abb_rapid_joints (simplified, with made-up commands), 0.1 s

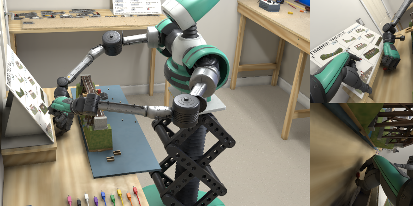R joints 91 13 -116 52 -13 39 22, 639 56 18, 66 44 -61, -65 75 -15, 15, tips 15 26 124, 15 68 125, 6 44 75, -10 40 66, -21 39 60. L joints 80 58 -77 85 124 -34 -47, 626 185 159, 29 -36 -89, -57 68 -46, 67, tips 16 9 124, 15 -102 125, 6 -43 74, -10 -40 66, -22 -39 60. Torso joints 271. Base. Camera 729 1655 981, -28 -84 -46, -96 29 6
T_ROB_R: MoveAbsJ [90.6,13.0,-116.1,52.0,-13.4,38.7,22.1], v10, fine, tool0;
T_ROB_R: g_MoveTo 15.1;
T_ROB_R: Set_thumb [14.8,25.5,124.2];
T_ROB_R: Set_index [15.2,67.7,125.4];
T_ROB_R: Set_middle [6.3,43.5,74.6];
T_ROB_R: Set_ring [-10.0,40.2,65.9];
T_ROB_R: Set_little [-21.5,39.4,60.0];
T_ROB_L: MoveAbsJ [80.2,57.7,-76.6,84.6,123.6,-34.4,-47.1], v10, fine, tool0;
T_ROB_L: g_MoveTo 66.8;
T_ROB_L: Set_thumb [15.6,8.9,124.0];
T_ROB_L: Set_index [15.1,-102.5,124.8];
T_ROB_L: Set_middle [6.1,-43.5,74.3];
T_ROB_L: Set_ring [-9.9,-40.0,66.2];
T_ROB_L: Set_little [-21.6,-39.0,59.5];
Set_torso [271.4];
Set_base [0.0,0.0,0.0];

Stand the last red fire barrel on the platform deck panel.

T_ROB_R: MoveAbsJ [90.2,12.7,-115.9,51.5,-13.4,38.2,22.0], v30, fine, tool0;
T_ROB_R: g_MoveTo 15.5;
T_ROB_R: Set_thumb [14.8,25.6,124.4];
T_ROB_R: Set_index [15.0,68.1,125.4];
T_ROB_R: Set_middle [6.2,43.5,74.7];
T_ROB_R: Set_ring [-10.0,40.2,65.7];
T_ROB_R: Set_little [-21.3,39.4,60.1];
T_ROB_L: g_MoveTo 66.7;
T_ROB_L: Set_thumb [15.5,8.9,124.5];
T_ROB_L: Set_index [15.1,-102.6,125.1];
T_ROB_L: Set_middle [6.1,-43.5,73.7];
T_ROB_L: Set_ring [-9.9,-39.9,66.2];
T_ROB_L: Set_little [-21.5,-39.0,59.4];
